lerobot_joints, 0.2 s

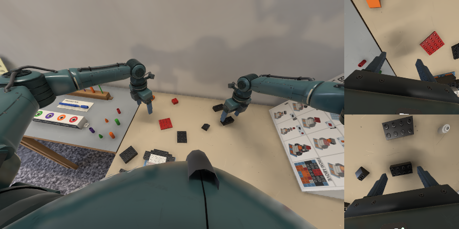R joints 85 26 -114 62 98 -65 2, 570 -209 48, 1 0 -100, 55 -84 0, 81. L joints 76 40 -90 81 81 -80 7, 523 228 89, -1 0 -100, -57 -82 1, 81. Torso joints 398. Base. Head 10 50. Camera 105 13 561, 63 11 -76, 17 -99 0
{"right_j1.pos": 85.2, "right_j2.pos": 26.2, "right_j3.pos": -114.0, "right_j4.pos": 62.3, "right_j5.pos": 98.4, "right_j6.pos": -64.8, "right_j7.pos": 2.0, "right_grip.pos": 74, "left_j1.pos": 76.4, "left_j2.pos": 39.8, "left_j3.pos": -90.1, "left_j4.pos": 81.3, "left_j5.pos": 81.4, "left_j6.pos": -80.1, "left_j7.pos": 7.5, "left_grip.pos": 74, "t1.pos": 397.6, "forward.pos": 0.0, "left.pos": 0.0, "turn_left.pos": 0.0, "pan.pos": 9.9, "tilt.pos": 49.9}

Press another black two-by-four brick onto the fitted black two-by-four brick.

{"right_j1.pos": 84.8, "right_j2.pos": 26.1, "right_j3.pos": -114.0, "right_j4.pos": 61.9, "right_j5.pos": 98.4, "right_j6.pos": -64.5, "right_j7.pos": 2.4, "right_grip.pos": 74, "left_j1.pos": 76.4, "left_j2.pos": 39.9, "left_j3.pos": -90.2, "left_j4.pos": 81.5, "left_j5.pos": 81.4, "left_j6.pos": -80.1, "left_j7.pos": 7.5, "left_grip.pos": 74, "t1.pos": 397.6, "forward.pos": -0.1, "left.pos": 0.0, "turn_left.pos": 0.0, "pan.pos": 9.8, "tilt.pos": 49.9}
